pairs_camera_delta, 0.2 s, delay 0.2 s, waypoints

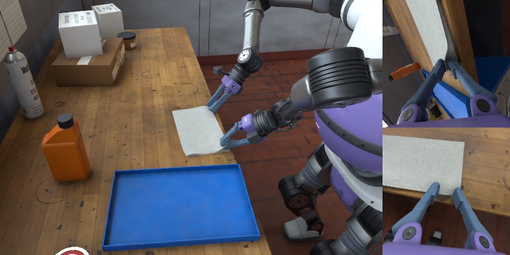R 78 -80 1141, -62 74 25, -15 -42 90, 30. L 108 49 969, -76 43 49, 65 59 49, 2. Camera 645, 0 -80 -60

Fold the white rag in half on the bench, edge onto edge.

R: position x=+1 y=+2 z=+2 rotation rx=-0.2 ry=+0.3 rz=-0.3 grip=+1 | L: position x=-2 y=-4 z=-2 rotation rx=+0.0 ry=-0.2 rz=-0.1 grip=+12
